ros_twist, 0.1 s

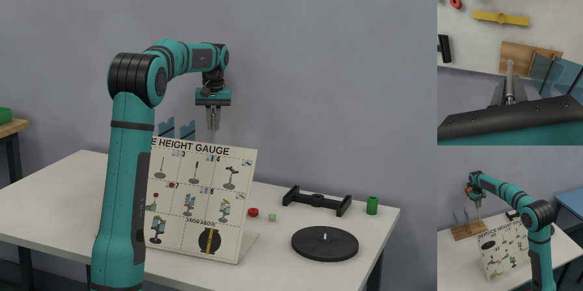R 791 64 207, 0 0 -100, -34 94 0, 15. Camera -1015 -723 840, 87 37 -34, 39 -92 0

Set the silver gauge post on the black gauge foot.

twist: {linear: {x: -0.069, y: -0.115, z: 0.080}, angular: {x: 0.00, y: 0.00, z: 0.14}}
gripper: {position: 0.000}
